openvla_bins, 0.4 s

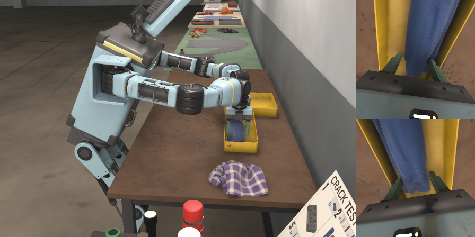R 263 64 1630, 1 93 37, 99 3 -12, 70. L 284 6 1775, 1 93 37, -99 -3 12, 70. Base. Camera 701, -1 -93 -37

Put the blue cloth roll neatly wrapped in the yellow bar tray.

121 120 126 128 130 128 36 120 120 126 128 128 127 35 128 128 128
